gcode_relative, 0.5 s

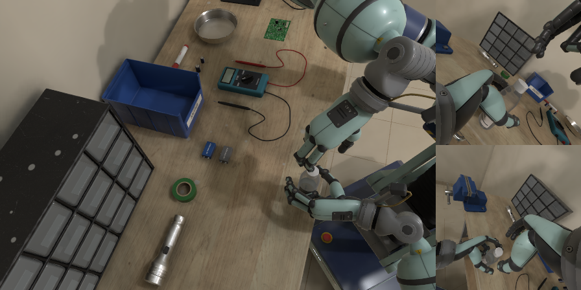R 424 -130 206, 0 0 -100, 100 -3 0, 60, tips 15 9 124, 23 84 125, 7 85 125, -10 41 66. L 440 -150 78, -2 -95 -31, -100 2 0, 60, tips 15 -8 125, 24 -84 126, 7 -84 125, -10 -41 63. Camera 671 58 771, -11 -48 -87, -90 42 -12

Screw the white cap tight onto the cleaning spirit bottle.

T1 G91 G1 X-15.4 Y0.7 Z23.0
T2 G91 G1 X0.7 Y0.9 Z0.5 A0.0 B0.0 C0.0 S71.8
T2 M100 (thumb) -0.6 1.0 0.4
T2 M100 (index) 0.0 -2.5 0.3
T2 M100 (middle) 0.8 -2.1 0.2
T2 M100 (ring) 0.0 0.5 1.3
